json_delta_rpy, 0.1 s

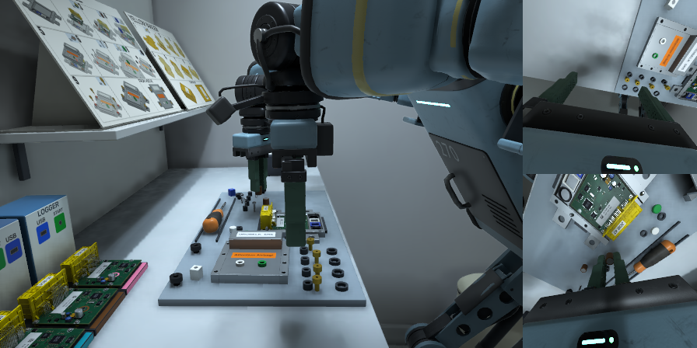R 524 -47 91, 1 0 -100, 58 82 1, 14. L 447 326 152, 0 0 -100, 0 -100 0, 110. Base. Camera 451 759 308, 8 -97 -23, -100 -7 -4

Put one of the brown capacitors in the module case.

{"right": {"position": {"x": -20.8, "y": 4.0, "z": 2.2}, "rotation": {"roll": 0.0, "pitch": 0.1, "yaw": -6.8}, "grip": 0.00}}
